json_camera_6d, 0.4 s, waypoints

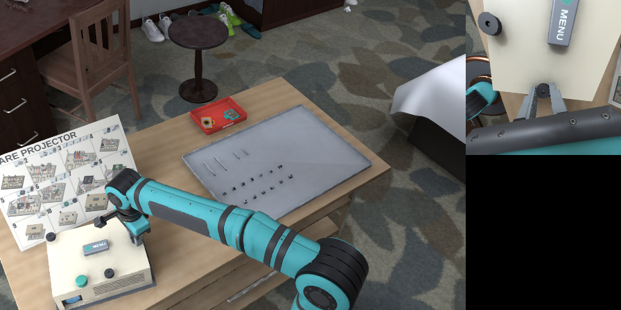R -283 242 1282, -5 70 71, -67 -56 49, 23. Camera 1216, 6 -70 -72
{"arm": {"position": [-0.283, 0.242, 1.282], "rotation": [-0.743, 0.449, -0.496, -0.667, -0.557, 0.495], "gripper": 0.023}}

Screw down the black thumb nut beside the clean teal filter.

{"arm": {"position": [-0.282, 0.242, 1.282], "rotation": [-0.718, 0.469, -0.514, -0.694, -0.541, 0.475], "gripper": 0.040}}
